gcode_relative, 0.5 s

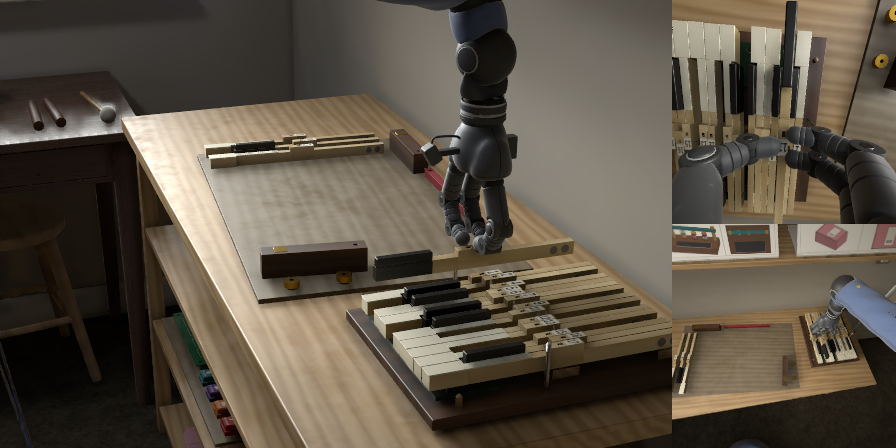R 811 -623 119, -1 1 -100, 1 100 1, 5, tips 0 -15 159, 15 12 160, -15 12 160. Base. Camera 173 -1884 714, 30 88 -37, 94 -33 -1

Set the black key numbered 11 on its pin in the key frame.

G91 G1 X17.2 Y-95.7 Z-7.9 A0.5 B0.0 C0.0 S0.0
M100 (middle) 0.0 1.2 1.2
